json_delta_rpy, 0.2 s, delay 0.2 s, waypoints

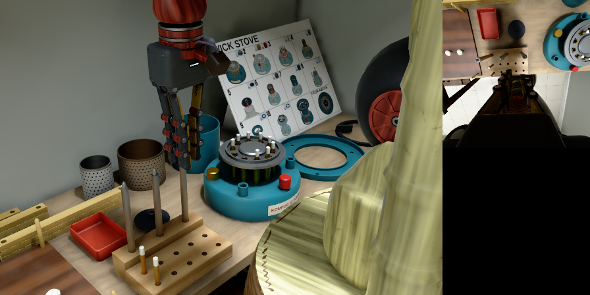R 380 -23 219, 1 -1 -100, -12 -99 1, 18. Camera -80 435 564, 57 -68 -46, -77 -64 -1

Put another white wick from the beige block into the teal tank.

{"arm": {"position": {"x": -26.3, "y": 83.3, "z": -35.2}, "rotation": {"roll": 0.9, "pitch": 0.4, "yaw": -3.5}}}
